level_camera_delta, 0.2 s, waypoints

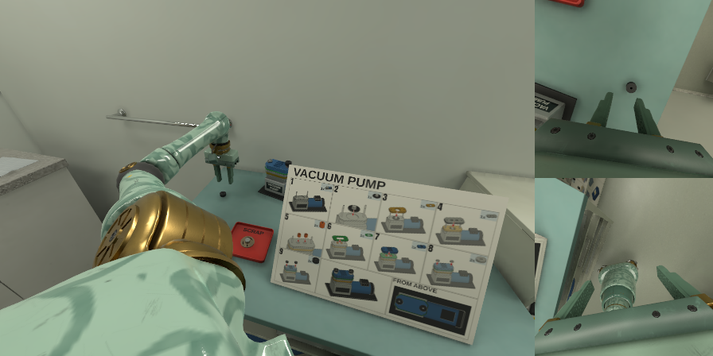R 398 330 -91, 0 100 0, 39 0 -92, 110. L -161 420 631, 0 100 0, -95 0 31, 38. Base. Head 67 33. Camera 1352, 0 55 84, 100 0 0

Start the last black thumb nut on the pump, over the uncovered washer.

R500500500 L485530498500475500500 B500500500
